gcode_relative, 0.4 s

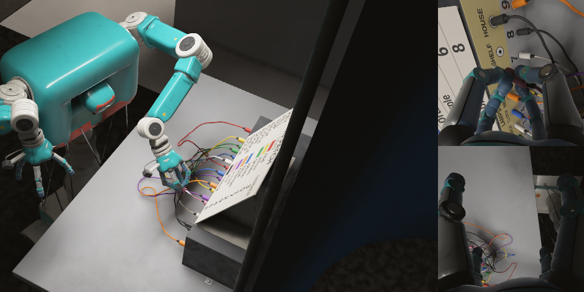R 293 -348 301, 18 1 -98, -69 71 -12, 126, tips 0 -73 123, 73 0 123, 0 73 123, -73 0 123. L 543 -33 183, 67 1 -74, -52 -71 -47, 8, tips 0 15 122, 5 0 116, 0 -6 117, -17 0 122. Base. Camera 1134 -841 1513, -34 57 -74, 77 63 13

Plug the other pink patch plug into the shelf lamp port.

T2 G91 G1 X28.3 Y-8.3 Z-45.1 A0.2 B-0.3 C12.1 S0.0
